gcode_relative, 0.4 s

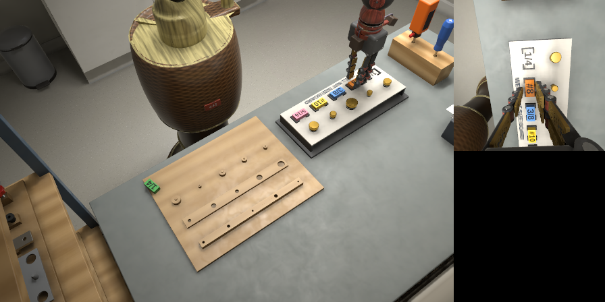R 427 399 79, -1 0 -100, 99 10 -1, 30. Base. Camera 1026 -256 891, -55 19 -81, 45 89 -9

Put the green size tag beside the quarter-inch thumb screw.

G91 G1 X-0.2 Y-48.6 Z12.9 A-0.3 B-0.4 C-5.1 S33.1
